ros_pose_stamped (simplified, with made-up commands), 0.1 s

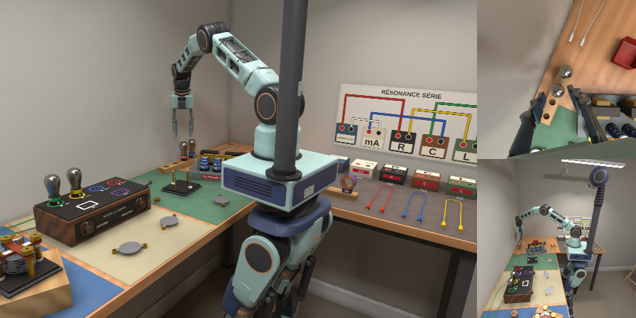R 683 -231 163, 15 -16 -98, -71 -71 0, 54. Base. Camera -499 839 536, 59 -75 -30, -78 -63 3
pose: {position: {x: 0.6831, y: -0.2314, z: 0.1630}, orientation: {x: 0.919, y: -0.379, z: 0.100, w: 0.043}}
gripper: {position: 0.0542}
base: {forward: 0.0000, left: 0.0000, turn_left: 0.000}

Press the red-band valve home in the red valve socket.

pose: {position: {x: 0.6829, y: -0.2305, z: 0.1623}, orientation: {x: 0.919, y: -0.378, z: 0.101, w: 0.043}}
